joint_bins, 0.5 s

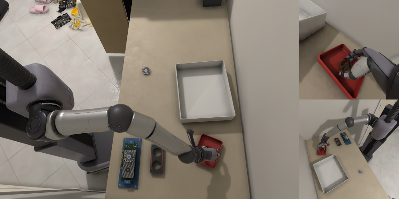R joints 107 13 -27 65 -88 24 119, 629 -377 21, 13 23 -96, 88 -47 0, 41, tips 12 13 104, 20 66 105, 4 67 105, -8 36 47. Torso joints 744. Base. Camera 427 -465 948, 2 41 -91, 95 -29 -10

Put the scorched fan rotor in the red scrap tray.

136 125 123 134 123 131 134 193 129 120 128 128 134 128 129 137 128 128 127 131 128 128 128 128
